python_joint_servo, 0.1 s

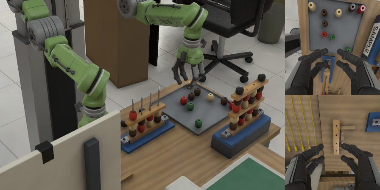R joints 9 4 51 41 140 118 41, 552 -272 130, 0 0 -100, -1 100 0, 45, tips 18 -30 147, 18 31 146, -18 31 146, -18 -31 146. L joints 0 -12 52 67 52 -136 -122, 481 194 154, -1 0 -100, 99 11 -1, 22, tips 18 19 147, 18 -19 147, -18 -19 147, -18 19 147. Torso joints 838. Base. Camera 1361 -853 1019, -60 57 -57, 67 74 3
right.servo_j([0.155, 0.065, 0.884, 0.723, 2.447, 2.055, 0.717])
right.gripper.move(0.045)
right.move_thumb(0.018, -0.030, 0.147)
right.move_index(0.018, 0.031, 0.146)
right.move_middle(-0.018, 0.031, 0.146)
right.move_ring(-0.018, -0.031, 0.146)
left.servo_j([-0.005, -0.218, 0.904, 1.176, 0.901, -2.380, -2.124])
left.gripper.move(0.022)
left.move_thumb(0.018, 0.019, 0.147)
left.move_index(0.018, -0.019, 0.147)
left.move_middle(-0.018, -0.019, 0.147)
left.move_ring(-0.018, 0.019, 0.147)
torso.move(0.838)
base.move(0.000, 0.000, 0.000)

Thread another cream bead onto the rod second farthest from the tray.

right.servo_j([0.154, 0.065, 0.884, 0.723, 2.446, 2.055, 0.717])
right.gripper.move(0.046)
left.servo_j([0.118, -0.173, 0.800, 1.184, 0.829, -2.279, -2.291])
